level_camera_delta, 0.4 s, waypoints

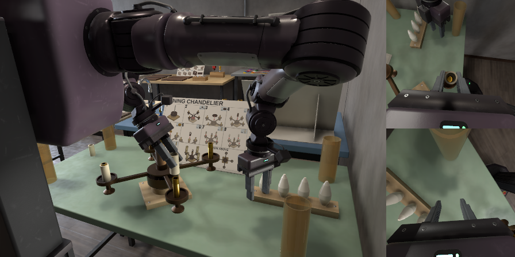R 159 413 620, 0 100 0, -87 0 -49, 46. L -66 314 637, 52 82 -21, -39 1 -92, 26. Base. Camera 1308, -2 33 94, 100 5 0

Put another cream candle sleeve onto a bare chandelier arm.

R500500500 L500508500500500500492 B500500500
